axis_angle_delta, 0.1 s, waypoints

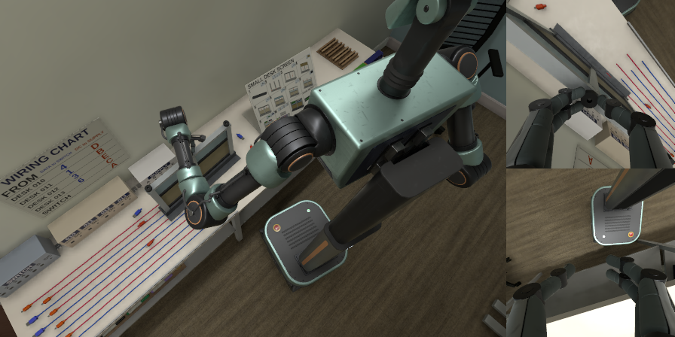R 130 -256 134, -5 4 -100, 2 100 4, 45, tips 0 -31 145, 12 30 146, -12 30 146. L 419 424 294, 2 -1 -100, -84 54 -2, 17, tips 0 18 145, 12 -16 147, -12 -17 146. Base. Camera -177 459 1271, 39 -21 -90, -47 -88 0

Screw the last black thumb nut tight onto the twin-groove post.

right position: 0.0 0.0 0.0; gripper: 4.5; thumb: 0.0 0.0 0.0; index: 0.0 0.0 0.0; middle: 0.0 0.0 0.0
left position: 0.1 0.1 0.0; rotation: 0.00 0.00 -1.00 29.1; gripper: 0.2; thumb: 0.0 -0.5 -0.2; index: 0.0 0.4 -0.1; middle: 0.0 0.4 -0.1
base: 0.1 0.0 0.0
